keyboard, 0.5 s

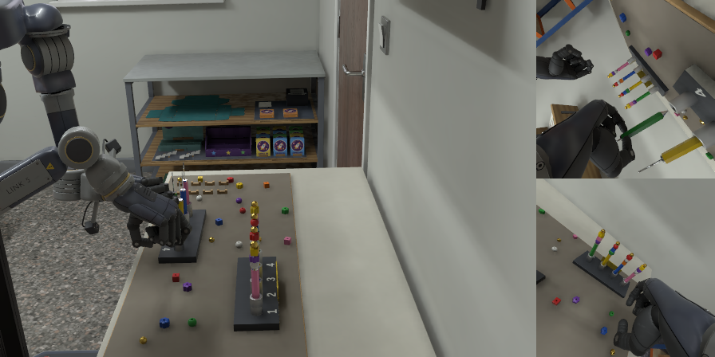R -209 542 952, 0 100 0, 100 0 1, 14, tips 17 26 106, 17 68 108, 7 44 74, -10 40 66, -21 39 59. L -212 543 1189, 87 9 48, -48 1 88, 2, tips 18 -34 106, 18 -57 108, 7 -45 63, -10 -42 56, -22 -42 51. Base. Camera 1462, -1 39 92, 100 3 0

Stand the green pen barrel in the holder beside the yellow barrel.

L> d2 f19 j5 x2
